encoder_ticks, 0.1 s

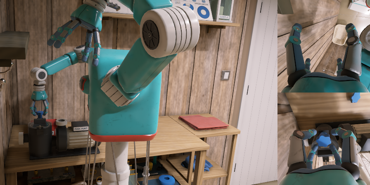R joints 49 85 -67 110 85 -70 -102, 379 -434 214, -1 0 -100, -75 66 1, 54, tips 0 -34 123, 34 0 123, 0 34 123, -33 0 123. L joints 46 124 26 131 -38 106 -62, 176 329 633, 40 14 -91, -43 -84 -32, 126, tips 0 73 123, 73 0 123, 0 -73 123, -73 0 123. Torso joints 657. Base. Camera 147 1075 709, -20 -95 -23, -98 19 6
2604,3017,1282,3301,3013,1254,887,54,0,-34,123,34,0,123,0,34,123,-33,0,123,2572,3459,2342,3541,1617,3250,1344,126,0,73,123,73,0,123,0,-73,123,-73,0,123,657,0,0,2048

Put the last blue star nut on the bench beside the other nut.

2600,3013,1289,3297,3016,1247,1226,55,0,-34,123,33,0,123,0,34,123,-33,0,123,2572,3460,2342,3540,1617,3251,1344,126,0,73,123,73,0,123,0,-73,123,-73,0,123,657,0,0,2048
